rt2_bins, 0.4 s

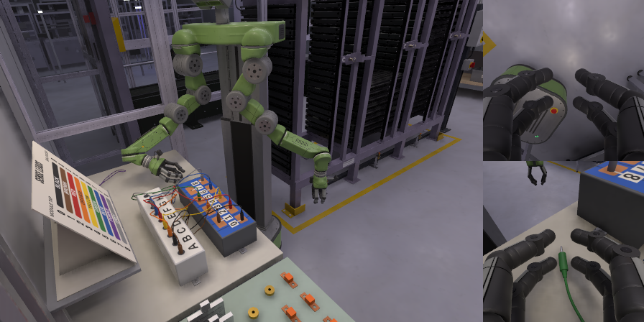R 388 -75 878, -33 84 -43, 93 36 0, 16, tips 19 -16 147, 18 16 147, -18 16 147, -18 -16 147. L 4 490 670, 0 1 -100, 89 47 0, 24, tips 18 20 146, 18 -20 147, -18 -20 147, -18 20 147. Base. Camera 1207 806 1586, -73 -47 -49, -51 86 -6

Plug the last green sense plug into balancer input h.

0 129 128 108 130 128 128 223 128 128 128 128 128 128 128 128 128 128 128 128 128 128 128 128 128 128 208 128 128 128 128 128 128 128 128 128 128 128 128 128 128 128
